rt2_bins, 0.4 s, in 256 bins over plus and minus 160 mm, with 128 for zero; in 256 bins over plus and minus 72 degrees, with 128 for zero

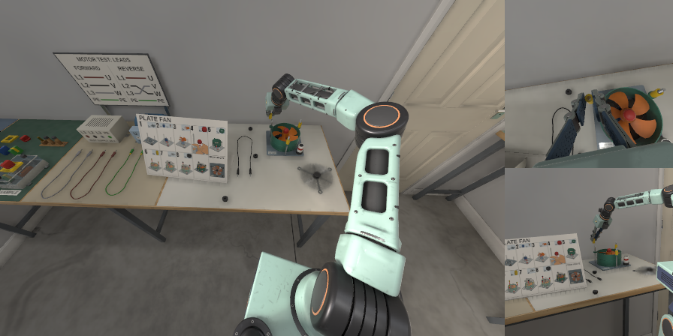R 766 301 186, 56 24 -79, 38 -92 -1, 17. Base. Camera -8 158 709, 59 19 -79, 30 -95 0

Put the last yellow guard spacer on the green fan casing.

0 134 122 129 128 128 128 239 128 128 128
